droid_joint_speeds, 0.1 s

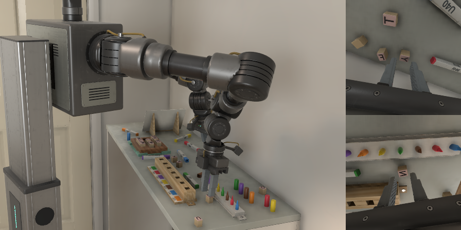R joints 88 67 -123 128 -64 -16 -25, 298 -408 43, -10 1 -99, -15 -99 1, 29. L joints 78 -21 -103 43 -68 -16 150, 584 -111 46, 28 -3 -96, 7 100 -1, 29. Torso joints 825. Base. Camera -524 -1244 597, 60 75 -26, 78 -62 3

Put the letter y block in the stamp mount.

[0.00, 0.00, 0.00, 0.01, -0.01, -0.01, 0.02, 0.74, 0.00, 0.02, 0.01, 0.04, -0.01, -0.01, 0.02, 0.74, 0.000, 0.000, 0.000, 0.00]
